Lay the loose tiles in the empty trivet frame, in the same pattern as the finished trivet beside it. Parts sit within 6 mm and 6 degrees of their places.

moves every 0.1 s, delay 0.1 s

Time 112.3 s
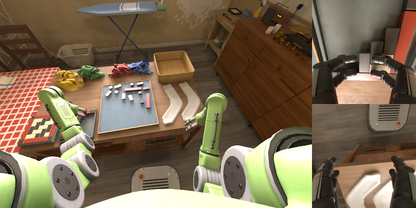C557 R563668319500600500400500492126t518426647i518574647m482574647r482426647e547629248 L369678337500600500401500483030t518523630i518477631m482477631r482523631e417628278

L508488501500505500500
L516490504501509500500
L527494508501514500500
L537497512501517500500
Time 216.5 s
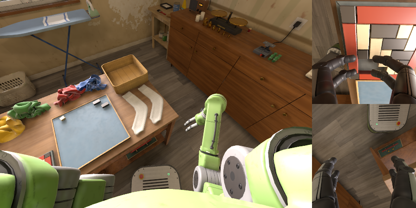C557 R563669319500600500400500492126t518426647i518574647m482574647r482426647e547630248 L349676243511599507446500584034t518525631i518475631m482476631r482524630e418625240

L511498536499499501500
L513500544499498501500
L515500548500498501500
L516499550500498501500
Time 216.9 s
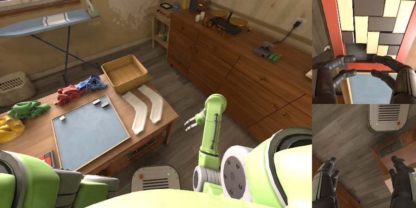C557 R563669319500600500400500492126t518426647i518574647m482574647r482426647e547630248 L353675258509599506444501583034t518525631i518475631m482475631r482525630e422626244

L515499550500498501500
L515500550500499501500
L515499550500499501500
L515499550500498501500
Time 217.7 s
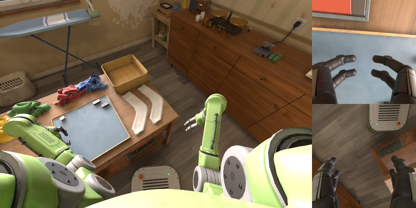C557 R563669319500600500400500492126t518426647i518574647m482574647r482426647e547630248 L365675301506600504440501580034t518525631i518475631m482475631r482525630e424629257

L516498550500499502500
L515498549500498502500
L515499549
L515499550501499501500
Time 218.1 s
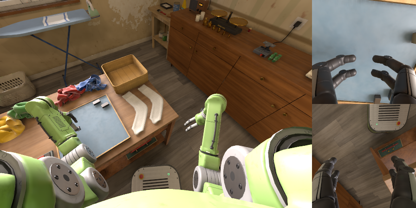C557 R563669319500600500400500492126t518426647i518574647m482574647r482426647e547630248 L372675323504600502438501578034t518525631i518475631m482475631r482525630e422628267

L515499550500498501500
L515498550500498501500
L515498549501498502500
L515499549501499502500
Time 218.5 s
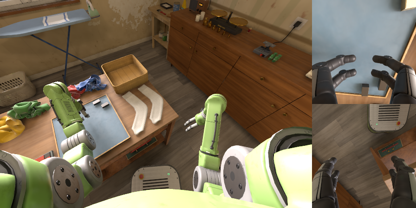C557 R563669319500600500400500492126t518426647i518574647m482574647r482426647e547630248 L378675345503600501436501577034t518525631i518475631m482475631r482525630e420623282

L514500548500499501500
L512503543500498501500
L510506534
L507506523501499501500
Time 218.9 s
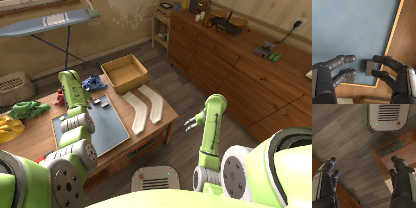C557 R563669319500600500400500492126t518426647i518574647m482574647r482426647e547630247 L384676365501600499434501575034t518525631i518475631m482475631r482525630e419614297

L503504513
L501502505
L500500500501500501500
hold
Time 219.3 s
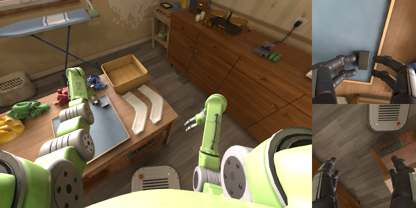C557 R563669319500600500400500492126t518426647i518574647m482574647r482426647e547630247 L386678372500600499434501575034t518525631i518475631m482475631r482525630e419608303

L500499499
hold
hold
hold
L502504498500503500500
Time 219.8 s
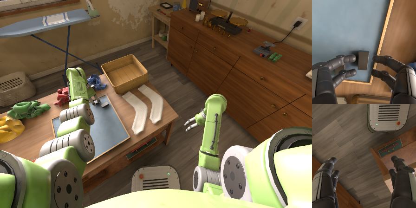C557 R563669319500600500400500492126t518426647i518574647m482574647r482426647e547630247 L386678372499600500434500575034t518525631i518475631m482475631r482525630e419608303

L502508498500506499500t500498500i500502500m500502500r500498500
L502509499t500496499i500504499m500503499r500497499
L501506500t500497500i500502500m500502500r500498500
L501505499t500496500i500505500m500505500r500495500
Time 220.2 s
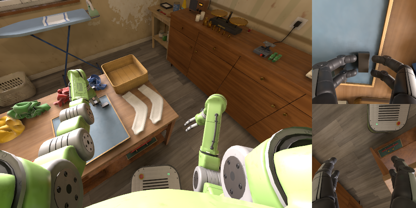C557 R563669319500600500400500492126t518426647i518574647m482574647r482426647e547630247 L386682372500600500438501578029t518523630i518477630m482477630r482523630e419608303

Li500505500
Lt500497500i500505500m500505500r500495500
Lt500497500i500505500m500505500r500495500
Lt500502500i500501500m500501500r500499500
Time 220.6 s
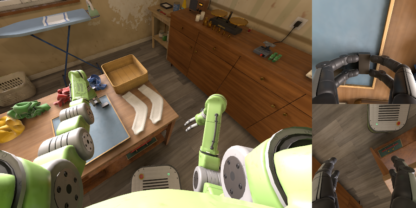C557 R563669319500600500400500492126t518426647i518574647m482574647r482426647e547630247 L386683373500600500438500578022t518519631i518481631m482481631r482519630e418608303

Lt500500499i500504498m500504498r500497498
L501500498t500499498i500505497m500505497r500496497
L500493498m500504498r500495498
L500485497m500504498
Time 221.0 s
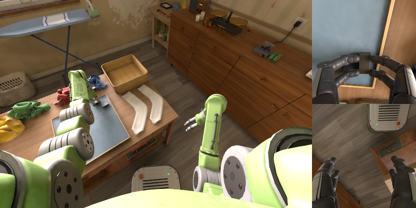C557 R563669319500600500400500492126t518426647i518574647m482574647r482426647e547630247 L386682372500600500438500578021t518520630i518483630m482482630r482519630e419608303

L498479491501496500500t500498499i500505497m500505497r500494497
L496479482500491500500t500497499i500506497m500506497r500493497
L492485470500487500500t500496499i500507497m500507497r500492496
L489492461500485500500t500496498r500491496
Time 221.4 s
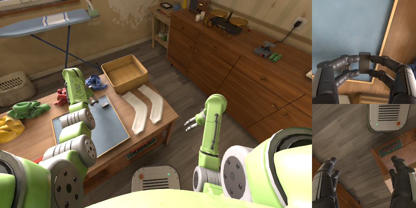C557 R563669319500600500400500492126t518426647i518574647m482574647r482426647e547630247 L385674367500600501431499572020t518520630i518483630m482482630r482519630e419612299

L487498452499483500500i500508496m500508496
L485499447499483500500
L484500445499483500500
L484499445499483499500r500490495
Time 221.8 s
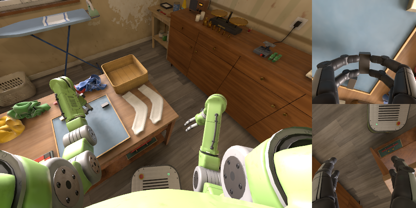C557 R563669319500600500400500492126t518426647i518574647m482574647r482426647e547630247 L379673347500600502416499554020t518519630i518483630m482482630r482519630e421623284

L485499446499483499500
L485500446498483500500
L484501445498483500500
L484500445499483500500
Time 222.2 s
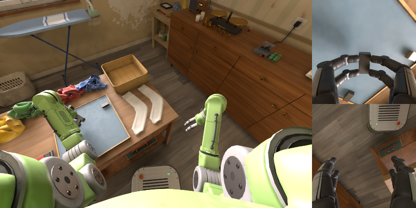C557 R563669319500600500400500492126t518426647i518574647m482574647r482426647e547630248 L372673324500600501405499531020t518519630i518483630m482482630r482519630e423629270

L484500445499483499500
L485500445499483499500
L484500445499483500500
L484500445499483500500
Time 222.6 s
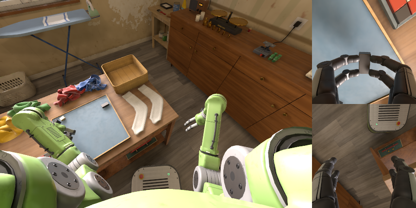C557 R563669319500600500400500492126t518426647i518574647m482574647r482426647e547630248 L366673302500600501400500506020t518519630i518483630m482482630r482519630e425632258

L484500445499482500500
L485500445499482500500
L485500445499483500500
L484500445499483500500
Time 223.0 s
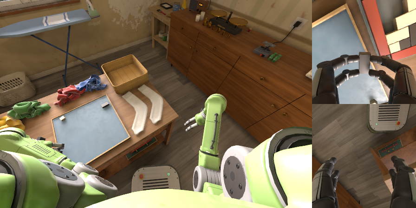C557 R563669319500600500400500492126t518426647i518574647m482574647r482426647e547630248 L359673279500600501402500481020t518519630i518483630m482482630r482519630e427633250

L484500445499483500500
L485500446499483500500
L487501453499484500500
L489501462499485500500
